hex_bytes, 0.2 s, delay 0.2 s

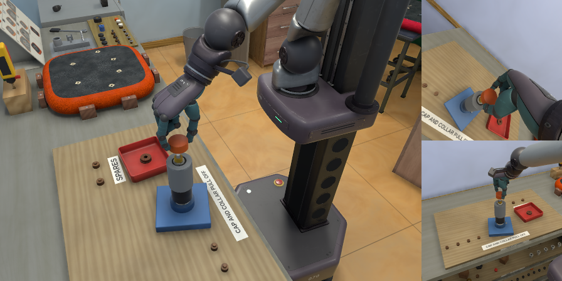R -70 464 539, -2 100 -2, -86 -3 -51, 21, tips 15 21 124, 15 69 125, 7 45 63, -10 43 56, -22 42 51. Camera 1478, 0 65 76, 100 0 0

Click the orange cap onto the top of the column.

8018138C1800800800EFF80D88B7A681D7867A5800800800800800800800800800
